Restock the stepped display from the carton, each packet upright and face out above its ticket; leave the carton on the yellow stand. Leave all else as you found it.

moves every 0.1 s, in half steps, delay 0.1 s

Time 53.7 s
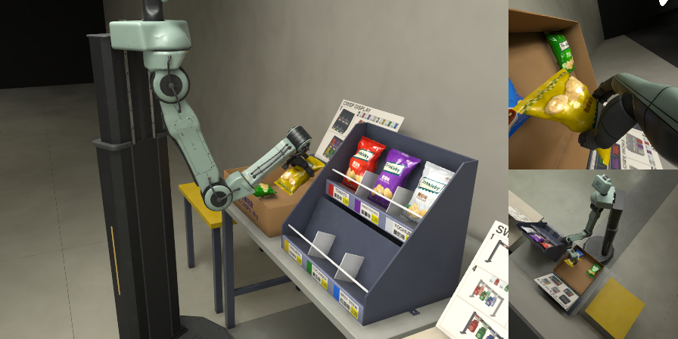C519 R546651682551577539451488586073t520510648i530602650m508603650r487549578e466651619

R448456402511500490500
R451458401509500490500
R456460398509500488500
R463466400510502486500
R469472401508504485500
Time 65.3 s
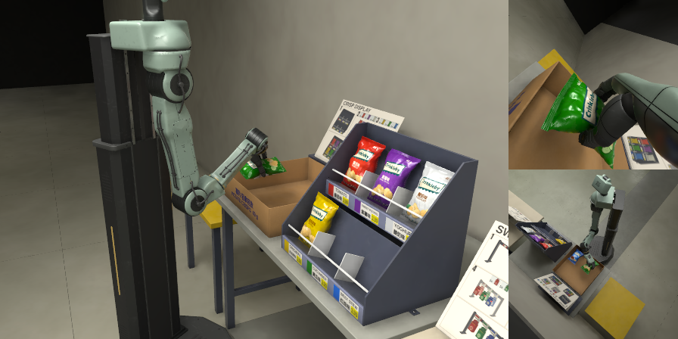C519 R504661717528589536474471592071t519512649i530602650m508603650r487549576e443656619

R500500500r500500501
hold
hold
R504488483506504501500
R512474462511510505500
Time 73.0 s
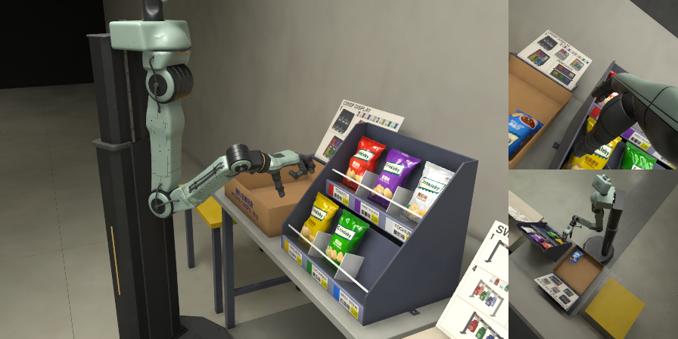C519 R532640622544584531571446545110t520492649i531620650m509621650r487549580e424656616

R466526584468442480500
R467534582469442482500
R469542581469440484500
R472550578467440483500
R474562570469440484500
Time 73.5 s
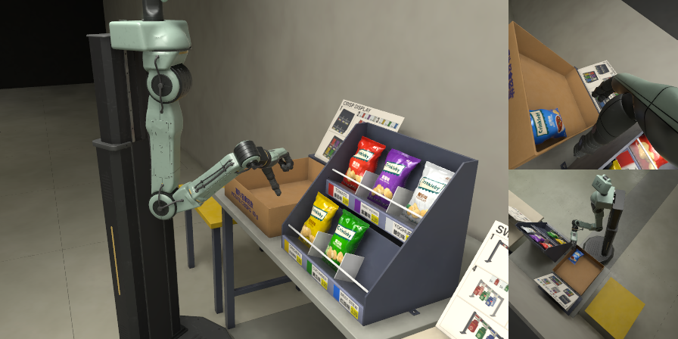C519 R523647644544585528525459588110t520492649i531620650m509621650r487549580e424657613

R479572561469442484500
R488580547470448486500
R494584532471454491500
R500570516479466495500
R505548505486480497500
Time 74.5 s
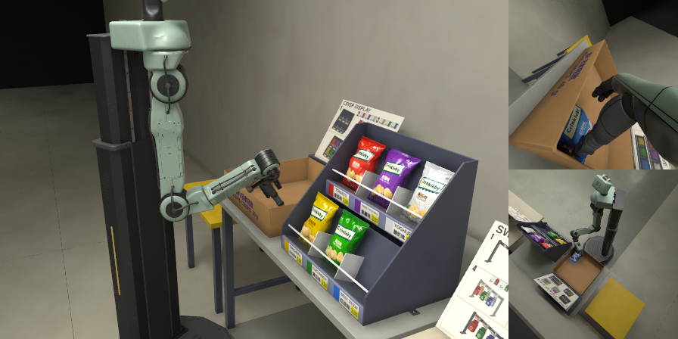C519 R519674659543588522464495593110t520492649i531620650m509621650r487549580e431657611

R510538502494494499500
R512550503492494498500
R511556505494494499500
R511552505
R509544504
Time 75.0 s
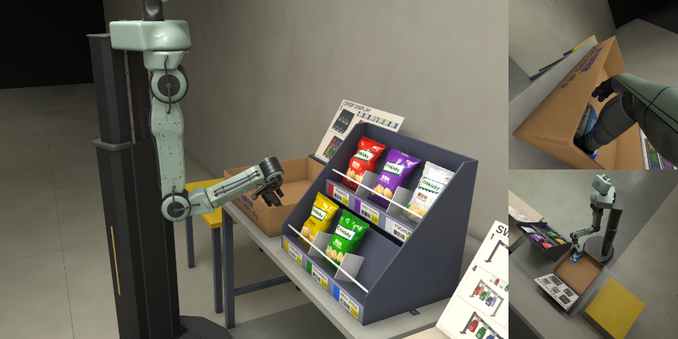C519 R521685660543588520459499591110t520492649i531620650m509621650r487549580e432657611

R507534504
R508526502
R504514501
Rt499501500
hold
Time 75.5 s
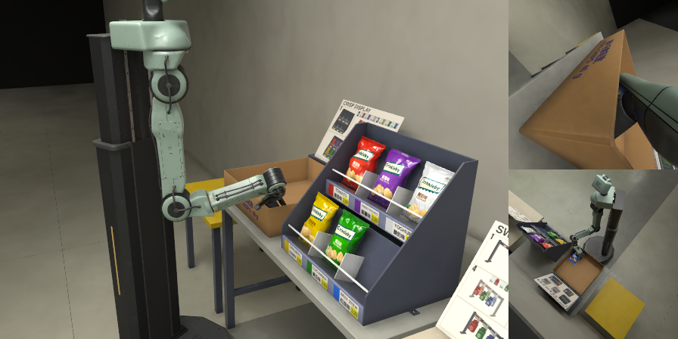C519 R523693661543588520459499591110t520492649i531620650m509621650r487549580e432657611

R500500500
hold
Rt500503500i500496500m500498499
Rt500507500i500493500m500494499
Rt500510500i500490500m500491500
Rt500511500i500495500m500490500
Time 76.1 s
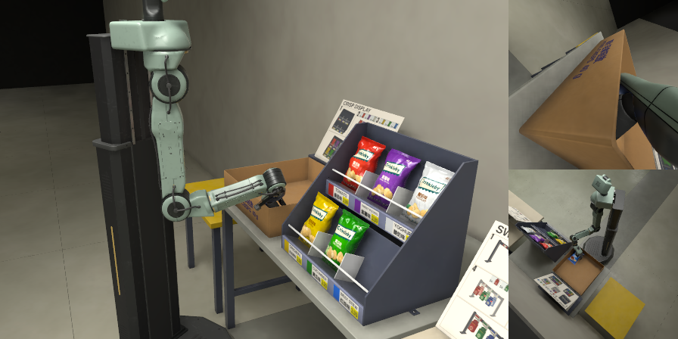C519 R523693661543588520459499591100t519497649i531615650m508617649r487549580e432657611

Rt500505500i500495500m500494500
Rt500504500i500495500m500495500
Rt500503500i500497500m500499500
Rt501508500i500497500m500497500r500500497
Rt501512501i500495501m500495500r500500496
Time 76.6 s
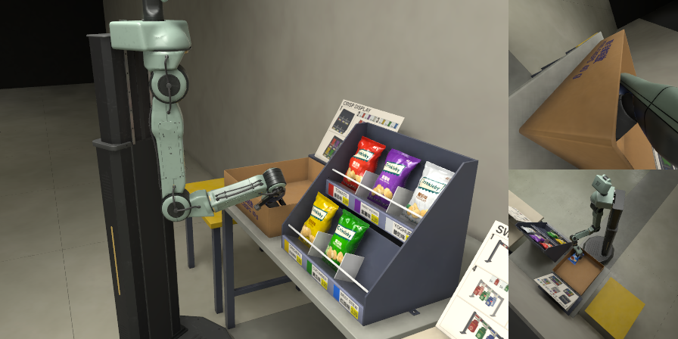C519 R523693661543588520459499591085t519504649i531608650m508609650r487549580e432657611

Rt501511500i500494500m500494500
R500492500r500500497
R500474500t500503500r500500497
R501448502500500498500t500502500i500497500m500496500r500500497
R502422507505502495500r500501497
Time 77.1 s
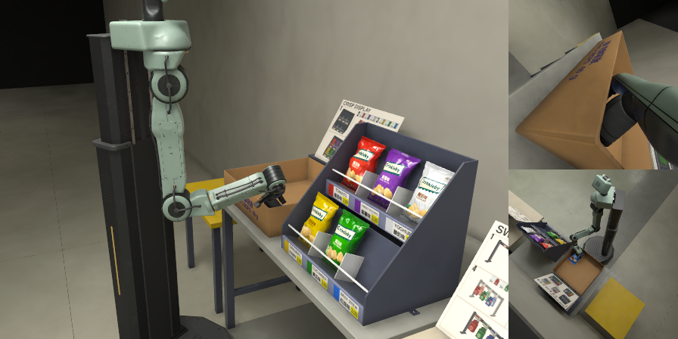C519 R523689661543588520459499591071t520513649i531603650m509604650r487549574e433657611

R501408511513502491500t500501500i500498500m500498500
R500404508520502485500m500499500r500501501
R501414504521502483500r500500502
R500438500516502485500r500499503
R499464498510502492500t499501500r500499503
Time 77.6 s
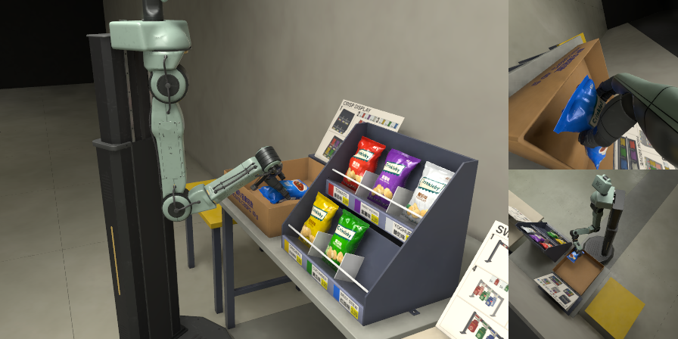C519 R524665663553579530460492591071t520512649i531602650m509602650r487550574e433657611

R499486498
Rr500500502
Rt500501500
Rr500500501
Rr500500501
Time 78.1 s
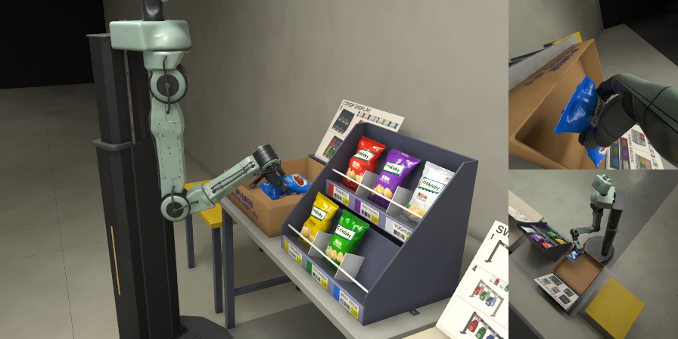C519 R524662663555577533461489591071t519512649i531601650m509602650r487549577e432657611

hold
R499494498501500496500
R495480486504500493500
R489462470507500487500
R481442452512500478500
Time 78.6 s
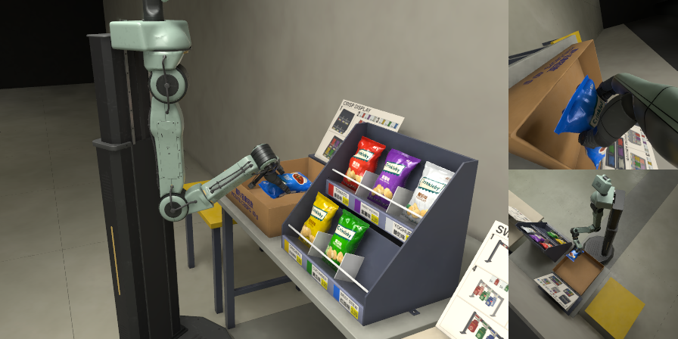C519 R523657660559572535460489591071t520511649i531601650m509602650r487549578e430657611

R480428439517504475500
R486428433518512480500r500500501
R495434429518518486500
R510444420523528498500
R522454413528540511500
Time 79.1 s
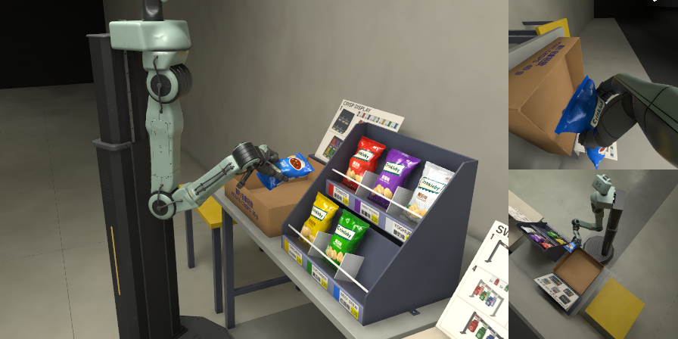C519 R521639643573556538467480592071t520511649i531601650m509602650r487549578e424656614

R531464409532548520500
R538472408535552525500
R543480410536554528500
R545486410538554530500
R544490408538554528500
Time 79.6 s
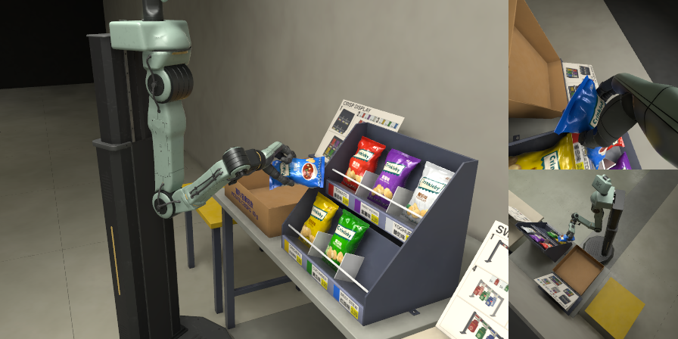C519 R530631617574563523518449584071t520511649i531601650m509602650r487549578e427657615

R544492408539556524500
R544494406542556523500
R542496406542554521500
R543498404543554519500
R541500403545554518500
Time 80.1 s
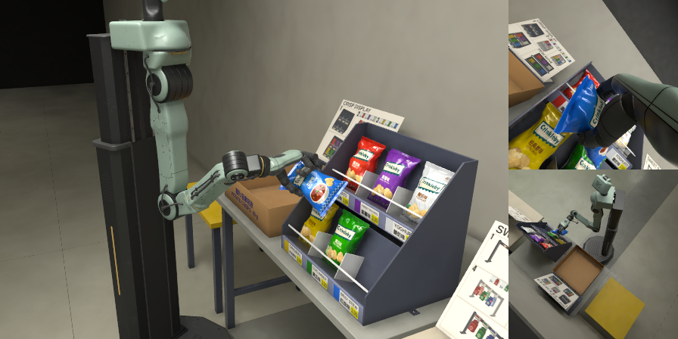C519 R542630591567573516564433538071t520511649i531601650m509602650r487549578e432657612

R539502403546554516500
R540504401546554516500
R540508401546554514500
R539510403545554511500
R537512404545554509500
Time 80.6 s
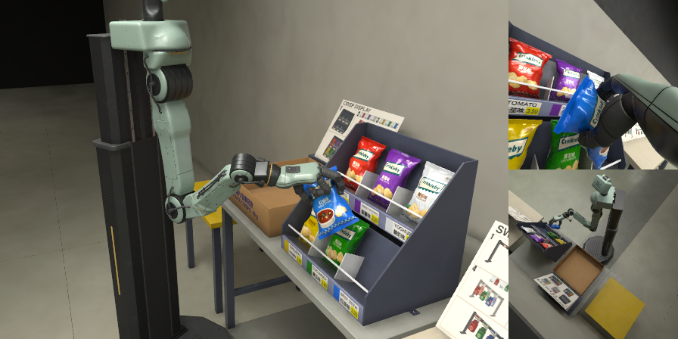C519 R552632565563576518577442473071t520511649i531601650m509602650r487549578e439657606

R536514408547554510500
R539518411545556509500
R542522414546556507500
R550532424544554505500
R561542437540554504500
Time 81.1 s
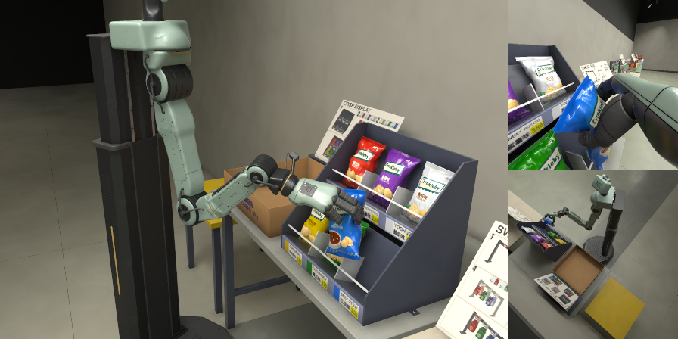C519 R563637540566573520553474419071t520511649i531601650m509602650r487549578e451655597

R569548462530542503500
R571548495514524501500
R566548517504512501500
R556546524
R542546521500502502500
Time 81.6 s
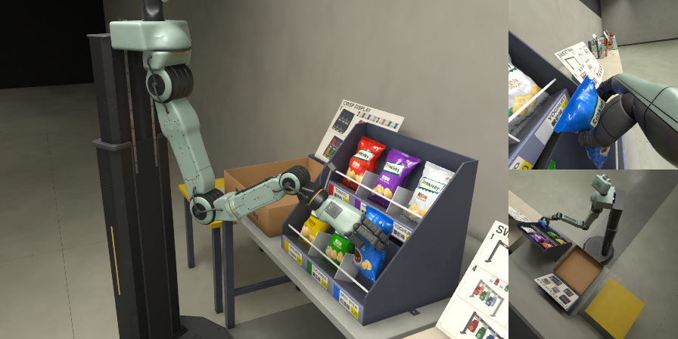C519 R581650535569571516531492405071t520511649i531601650m509602650r487549578e462651594

R529554516499500506500
R516554508498500508500
R505546503498502508500
R496536499500502508500
R492530498499502510500
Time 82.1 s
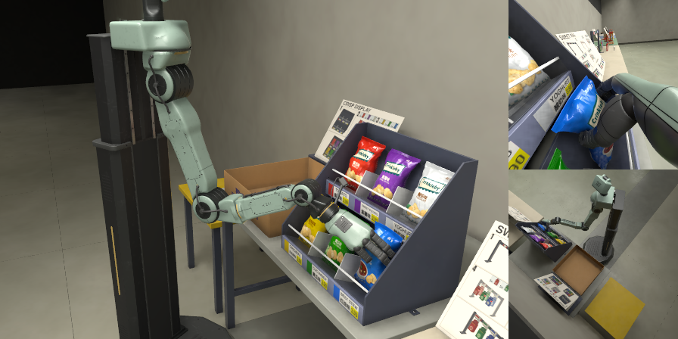C519 R586663538565575515530493405071t519511649i531601650m509602650r487549578e464651595

R494522499498502508500
hold
hold
hold
R500498500t500501500
R498498500t500498500i500503500m500503500
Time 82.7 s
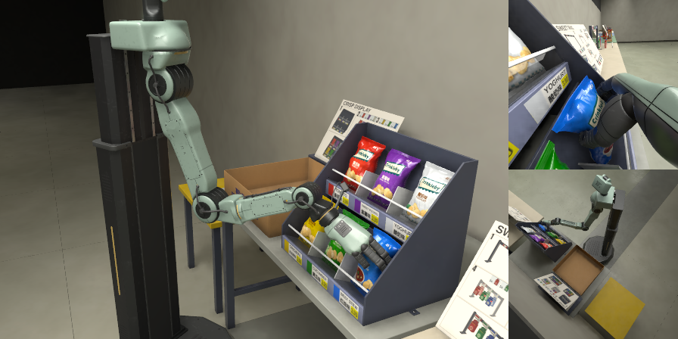C519 R585667537562578514530493405071t519511649i531601650m509602650r487549578e464651595

R496498499t500489501i500511501m500510500r500500501
R496496499t500483500i500513501m500517500
R496496499t500484500i500513500m500515500
R497496497i500509499
R497496497
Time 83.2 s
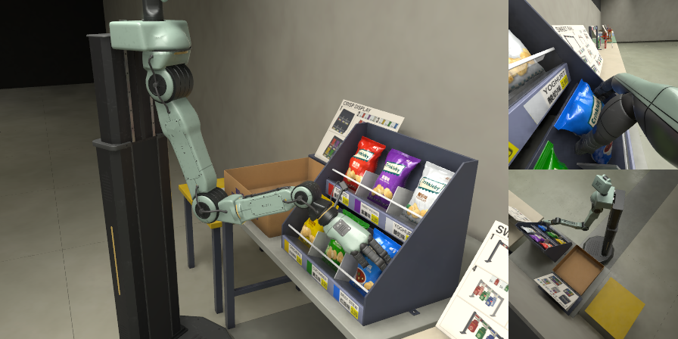C519 R584666537562578514530494405105t519493649i531617651m509618650r487549579e464651595

R495494497
R490490498
R483482496500498500500m499503499
R464466487
R449452483
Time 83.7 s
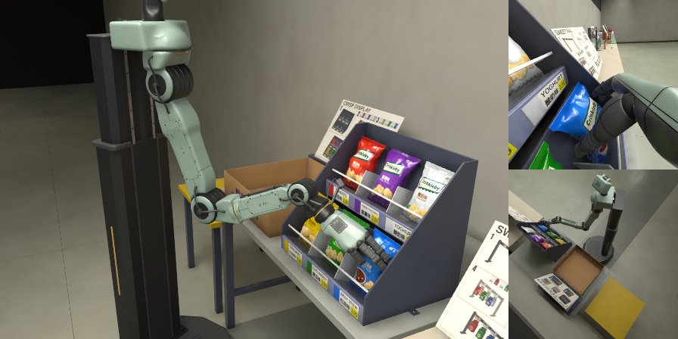C519 R580663536561578514530494405110t519492649i531620650m508620650r487549579e462652595

R451458481500500502500m500499500
R464474487
R484490492
R497498497
hold
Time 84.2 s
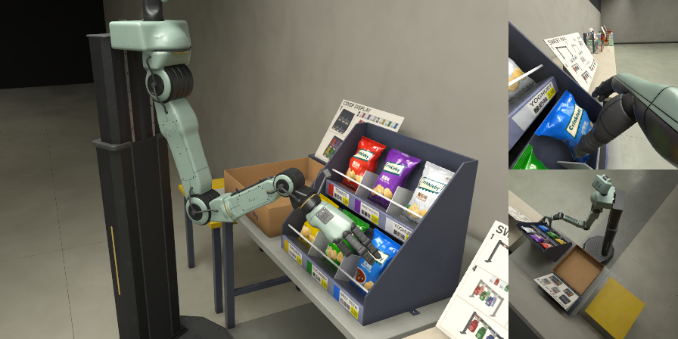C519 R571655533561578514530493405110t519492649i531620650m508620650r487549579e459652595

hold
B499500500
B495500499
B490500497
B485500495
B479500493
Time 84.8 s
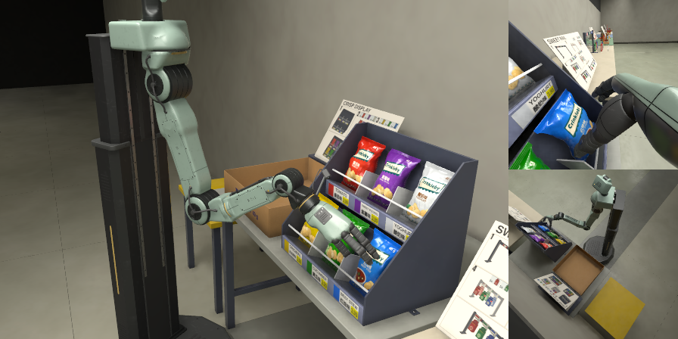C519 R569655533561578514530494405110t519492649i531620650m508620650r487549579e457652596

B474500492
B470500490
B465500488
B460501487
B456501487
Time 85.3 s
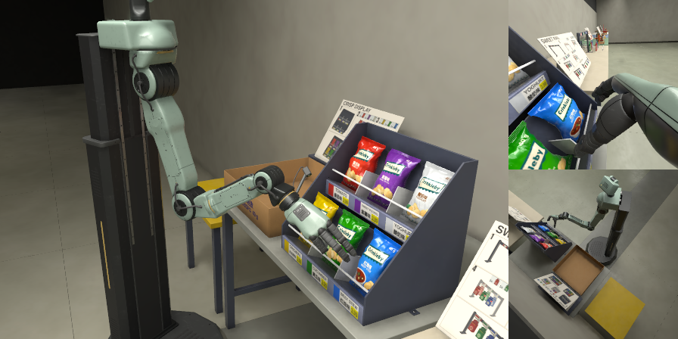C519 R554655537561578512527494404110t519492649i531620650m508620650r487549579e444652603

B453501487
B449501486
B446501484
B443501484
B441501483
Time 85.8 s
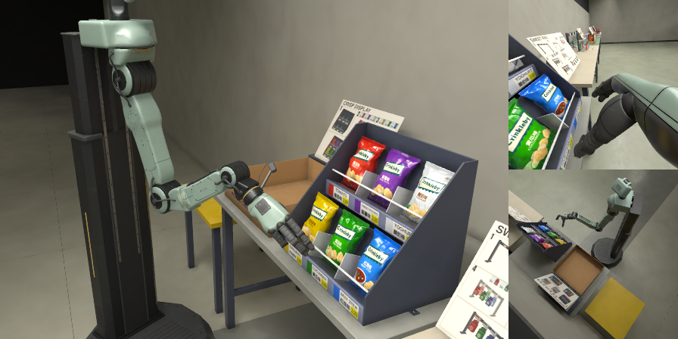C519 R527655546562578508521494403110t519492649i531620650m508620650r487549579e422652618

B439501482
B437501481
B436501481
B435501481
B435501481
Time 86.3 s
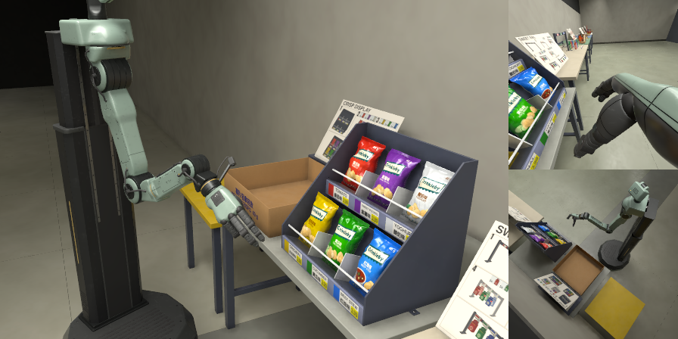C519 R495655559562578504514494401110t519492649i531620650m508620650r487549579e394652639

R500500500 B435501480
B436501480
B437501481
B438501481
B439501482
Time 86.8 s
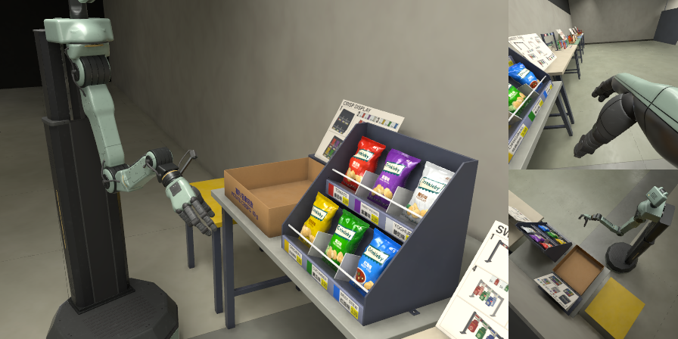C519 R461655576562578499507493400110t519492649i531620650m508620650r487549579e367652663

B442501483
B445501483
B448501484
B451501486
B455501487
